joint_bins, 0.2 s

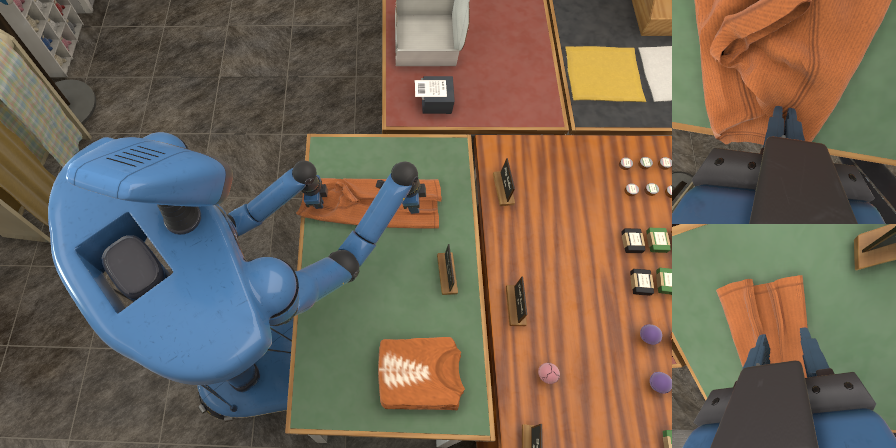R joints -11 36 85 -6 -108 51, 653 -122 121, 22 -5 -97, -65 -75 -11, 45. L joints -13 2 116 2 -111 -28, 446 125 19, 11 -6 -99, -66 -75 -3, 7. Torso joints 619. Base. Camera -10 -641 1699, 24 36 -90, 77 -64 -5

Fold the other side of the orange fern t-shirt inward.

128 128 127 128 128 128 122 124 125 131 128 128 132 23 128 128 128 128
